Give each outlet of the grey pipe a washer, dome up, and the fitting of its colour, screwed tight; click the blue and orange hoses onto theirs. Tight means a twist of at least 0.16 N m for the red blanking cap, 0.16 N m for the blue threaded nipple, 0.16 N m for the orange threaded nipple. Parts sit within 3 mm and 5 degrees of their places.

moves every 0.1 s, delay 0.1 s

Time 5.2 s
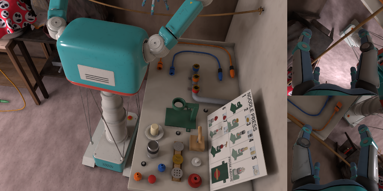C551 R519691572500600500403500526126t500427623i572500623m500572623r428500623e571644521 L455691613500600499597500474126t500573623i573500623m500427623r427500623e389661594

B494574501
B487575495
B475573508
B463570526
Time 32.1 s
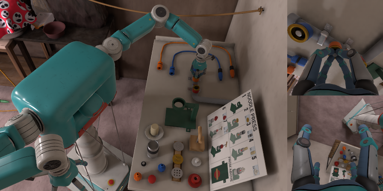C551 R444690319500600500551500586126t500427623i572500623m500572623r428500623e376656300 L583764505500600500594501465008t500511623i511500623m500489624r489500623e523683534

L500497500t500502500i502500500m500498500r498500500
L499494500t500503500i503500500m500497500r497500500
L499484500t500504500i504500500m500496500r496500500
L498472499500501499500t500507500i508500500m500491500r492500500
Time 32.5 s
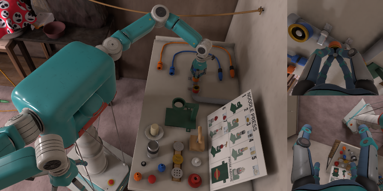C551 R444690319500600500551500586126t500427623i572500623m500572623r428500623e376656300 L583763505500600500594501465012t500513623i513500623m500487624r487500623e522683535

L495459493500505499500t500507500i508500500
L490453485500510500500
L481463471500512500500t500503500
L473479458500512500500r498500500
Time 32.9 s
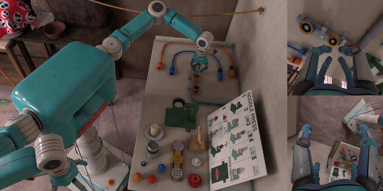C551 R444690319500600500551500586126t500427623i572500623m500572623r428500623e376656300 L581748502500600500591500458027t500520623i520500623m500480624r480500623e519678537

L469490452500512500500m500499499
L469497450500512501500
L469499449500511501500e512498485
L468499450500511500500e513497483
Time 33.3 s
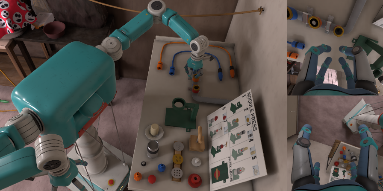C551 R444690319500600500551500586126t500427623i572500623m500572623r428500623e376656300 L569743482500600500581500442030t500522623i521500623m500479623r478500623e520677535

L468498450499511500500
L468499450499511500500
L468500449500511500500
L469499450500512501500
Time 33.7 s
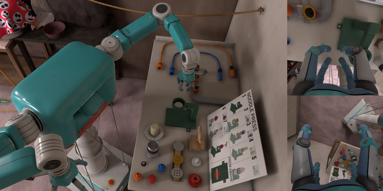C551 R444690319500600500551500586126t500427623i572500623m500572623r428500623e376656300 L555743460501600500571499429030t500522623i522500623m500478623r478500623e527676526

L469498451500511501500e518499462
L468499450500511500500
L469499450500511500500
L469499450499511500500
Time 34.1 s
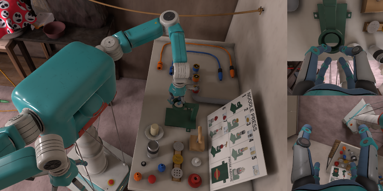C551 R444690319500600500551500586126t500427623i572500623m500572623r428500623e376656300 L542743437500600500557500418030t500522623i522500623m500478623r478500623e536677508

L469498450499511500500
L468498450500511500500
L468499450500511500500e501500446
L469499450500511500500e496499445
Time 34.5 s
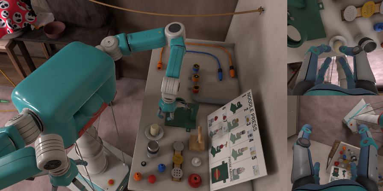C551 R444690319500600500551500586126t500427623i572500623m500572623r428500623e376656300 L528743415500600500543500410030t500522623i522500623m500478623r478500623e540678486

L469498450499511500500
L469499451499512500500
L469502451500512500500
L470508453500512500500
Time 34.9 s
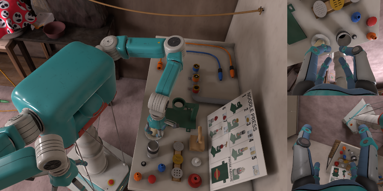C551 R444690319500600500551500586126t500427623i572500623m500572623r428500623e376656300 L515743393500600500527500404030t500522623i522500623m500478623r478500623e537679461

L476523462499512500500
L484536475499511500500
L490536486499509500500
L495527493499506500500
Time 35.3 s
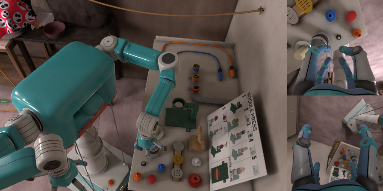C551 R444690319500600500551500586126t500427623i572500623m500572623r428500623e376656300 L505752376500600500509500400030t500522623i522500623m500478623r478500623e530686443

L498513497
L499504500
hold
hold
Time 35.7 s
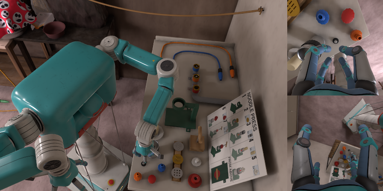C551 R444690319500600500551500586126t500427623i572500623m500572623r428500623e376656300 L504760374500600500504500400030t500522623i522500623m500478623r478500623e529691441

L498509500502500495500
L496522500503500491500
L496532500502500494500
L498536500501500498500
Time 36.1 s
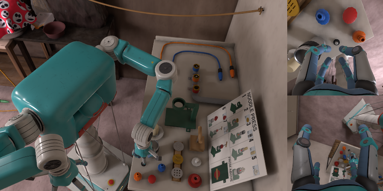C551 R444690319500600500551500586126t500427623i572500623m500572623r428500623e376656300 L503765374506600502504502400030t500522623i522500623m500478623r478500623e527692438

L499532501
L499525501
L499518500
L500511500
